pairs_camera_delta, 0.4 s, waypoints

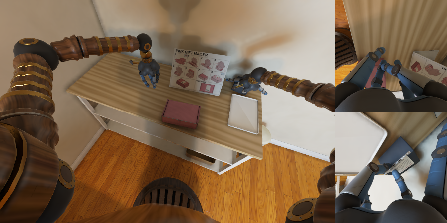R 602 -191 1009, 30 7 95, 43 -90 -7, 9, tips 0 -12 179, 143 0 160, 0 16 179, -140 0 163. L -110 -207 901, 3 49 87, -50 -75 43, 0, tips 0 -27 161, 32 -6 189, -1 -36 191, -32 -4 189. Base. Head 8 55. Camera 1608, 0 -57 -82

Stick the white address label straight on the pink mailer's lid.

R: position x=-3 y=+2 z=-2 grip=-9 thumb thumb_x=+0 thumb_y=+6 thumb_z=+0 index index_x=+3 index_y=+0 index_z=-3 middle middle_x=+0 middle_y=-9 middle_z=-1 ring ring_x=-6 ring_y=+0 ring_z=-6 | L: position x=+0 y=+0 z=+0 thumb thumb_x=+0 thumb_y=-1 thumb_z=-1 index index_x=+0 index_y=+0 index_z=+0 middle middle_x=+0 middle_y=+3 middle_z=-1 ring ring_x=-1 ring_y=+0 ring_z=+0 | base forward=+0 left=+0 turn_left=+0.0 | head pan=+0.2 tilt=+0.0
